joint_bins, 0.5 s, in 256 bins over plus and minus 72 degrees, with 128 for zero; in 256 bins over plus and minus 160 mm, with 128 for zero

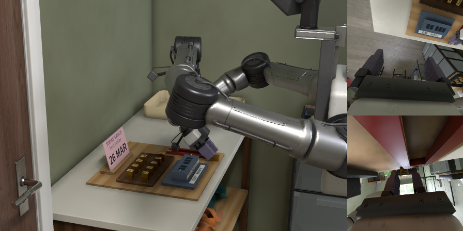R joints 93 41 -121 80 -56 100 -147, 469 -312 37, -71 1 -71, -2 -100 0, 30. L joints 108 17 -87 95 108 -97 79, 479 3 297, 0 0 -100, 0 -100 0, 94. Torso joints 291. Camera 91 1529 815, 25 -91 -32, -96 -27 1

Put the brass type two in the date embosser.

126 129 129 129 127 127 129 32 127 128 128 129 127 129 128 255 132
